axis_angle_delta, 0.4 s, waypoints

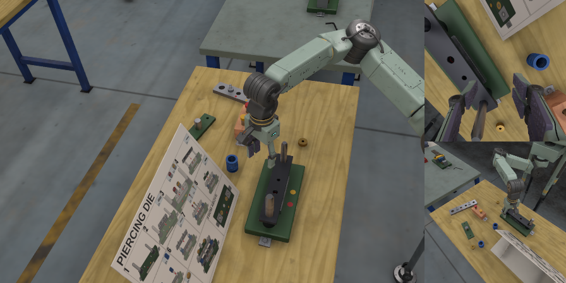R 698 86 123, -1 0 -100, 85 -53 -1, 58. Base. Camera 519 863 1048, 26 -63 -73, -95 -30 -8

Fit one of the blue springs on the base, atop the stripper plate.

position: 6.4 -4.2 -2.0; rotation: -0.01 -0.01 -1.00 33.8
base: 0.0 0.0 0.0
